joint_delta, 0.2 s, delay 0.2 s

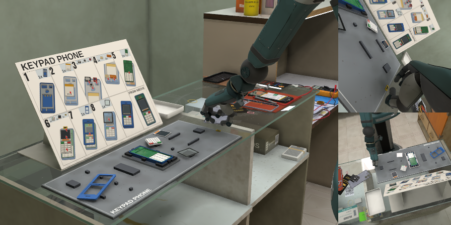R joints 24 23 124 -10 -23, 533 -215 27, 2 -27 -96, 99 -10 5, 9, tips 18 30 106, 18 65 108, 6 43 74. Torso joints 675. Camera 74 1033 534, 43 -84 -33, -89 -45 -1

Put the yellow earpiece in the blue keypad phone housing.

R502502500498498499t500500500i500500500m500500500
